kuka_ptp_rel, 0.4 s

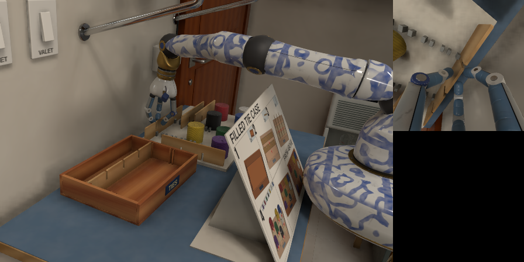R joints -2 82 -57 34 60 74 -26, 727 -139 881, 11 -1 -99, 99 -1 11, 21, tips 0 -19 147, 16 9 147, -16 9 147. Torso joints 581. Base. Camera 213 905 1337, 31 -87 -39, -92 -37 10

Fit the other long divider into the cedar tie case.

PTP_REL {A1 0.05, A2 0.04, A3 0.00, A4 -0.11, A5 0.00, A6 0.03, A7 0.04}
GRIP(10.6)
SET_thumb({thumb_x 0.0, thumb_y 6.1, thumb_z 0.0})
SET_index({index_x -4.3, index_y -2.0, index_z -0.1})
SET_middle({middle_x 4.5, middle_y -3.9, middle_z 0.7})
